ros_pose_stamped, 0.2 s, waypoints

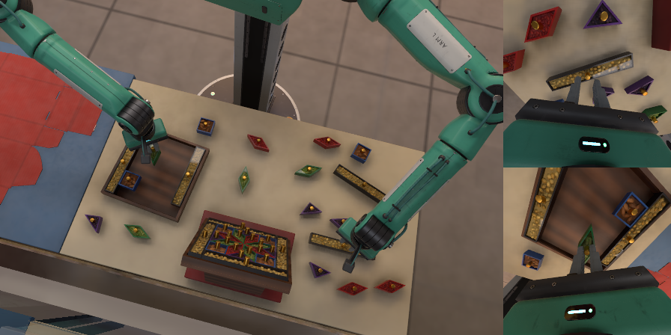R 494 -131 96, 0 0 -100, 69 -73 0, 11. L 549 509 71, 0 0 -100, -39 -92 0, 24. Base. Camera 806 247 1139, -33 -7 -94, -35 93 5
right_pose: {position: {x: 0.4937, y: -0.1305, z: 0.0960}, orientation: {x: -0.929, y: -0.369, z: 0.001, w: 0.001}}
right_gripper: {position: 0.0108}
left_pose: {position: {x: 0.5491, y: 0.5095, z: 0.0708}, orientation: {x: 0.980, y: -0.199, z: 0.000, w: 0.001}}
left_gripper: {position: 0.0242}
base: {forward: 0.0000, left: 0.0000, turn_left: 0.000}

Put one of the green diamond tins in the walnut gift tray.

right_pose: {position: {x: 0.4923, y: -0.1313, z: 0.0866}, orientation: {x: -0.927, y: -0.375, z: 0.001, w: 0.001}}
right_gripper: {position: 0.0000}
left_pose: {position: {x: 0.5498, y: 0.5090, z: 0.0624}, orientation: {x: 0.980, y: -0.199, z: 0.000, w: 0.001}}
